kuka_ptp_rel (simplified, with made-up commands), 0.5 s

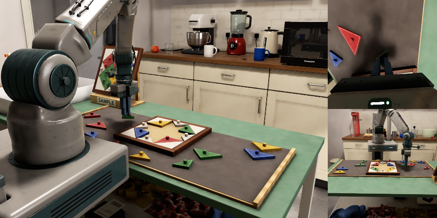R joints -2 52 26 92 -31 43 -37, 588 188 65, 0 -1 -100, 98 -19 0, 10. Torso joints 541. Base. Camera -332 -496 423, 84 46 -29, 48 -88 0

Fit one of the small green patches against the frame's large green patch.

PTP_REL {A1 6.40, A2 -4.14, A3 -8.67, A4 1.55, A5 10.60, A6 -1.60, A7 20.48}
GRIP(0.5)
